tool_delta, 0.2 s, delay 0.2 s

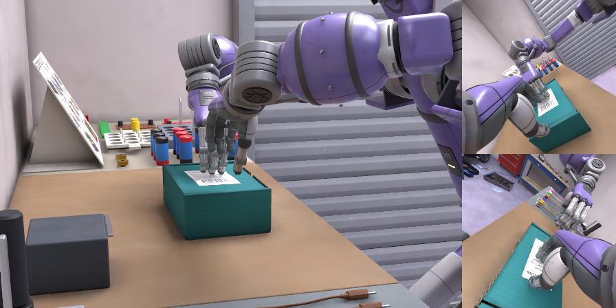R -32 280 1238, -3 100 3, 21 4 -98, 40, tips 15 19 124, 21 76 126, 4 73 126, -13 75 122. L 0 235 1090, -11 94 31, 28 33 -90, 49, tips 15 -15 124, 21 -79 125, 4 -79 125, -13 -79 122. Base. Camera 1197, 0 21 98, 100 1 0

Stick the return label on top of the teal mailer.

R501524497500500500501t500500500i500499500m500501500r500500500 L506551469504498492501t500501500i500500500m500500500r500500500 B500500500
